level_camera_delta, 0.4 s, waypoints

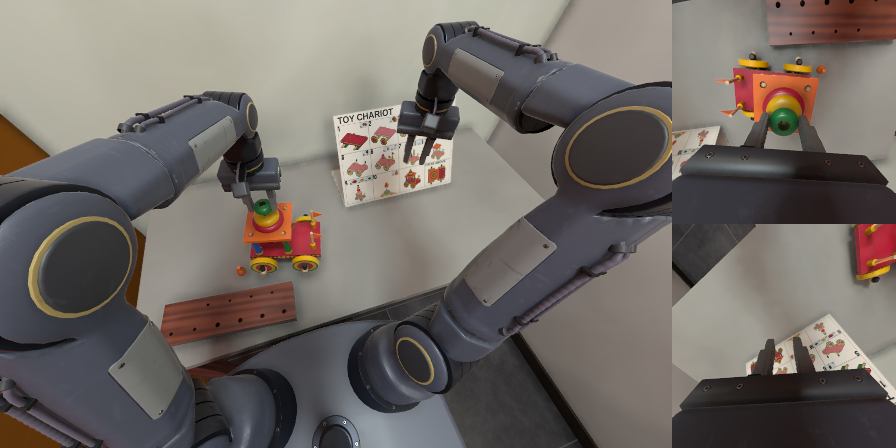R 184 397 463, 0 100 0, -98 0 21, 26. L -170 453 365, -1 100 0, -100 -1 -6, 41. Base. Camera 669, 0 82 57, 100 0 0

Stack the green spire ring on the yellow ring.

R500500500500500500500 L499510500500500500488 B500500500
